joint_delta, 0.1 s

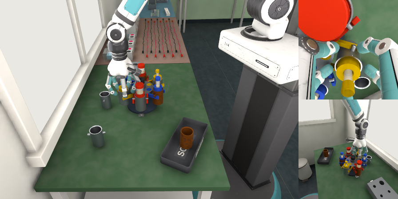R joints 17 42 101 0 37 10, 577 -156 115, 0 0 -100, 89 -45 0, 59, tips 0 -38 147, 35 -12 147, 22 30 146, -22 30 146, -35 -11 146. Torso joints 765. Base. Camera 730 601 615, -27 -76 -59, -94 35 -3

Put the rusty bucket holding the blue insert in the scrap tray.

R501470506500523499499t500500500i500500500m500500500r500500500l500500500 B500500500
